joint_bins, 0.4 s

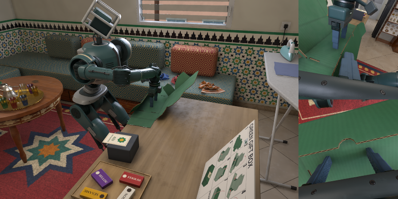R joints 97 17 -105 99 -83 77 -104, 404 -16 15, -5 0 -100, -8 100 0, 80. L joints -11 20 9 133 88 -79 129, 331 113 65, 27 -92 -27, -96 -28 0, 0. Torso joints 289. Base. Camera 892 -1221 725, -35 81 -47, 92 39 -2

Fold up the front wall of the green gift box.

128 128 128 128 128 128 128 185 111 123 137 141 134 128 123 1 128 128 128 128
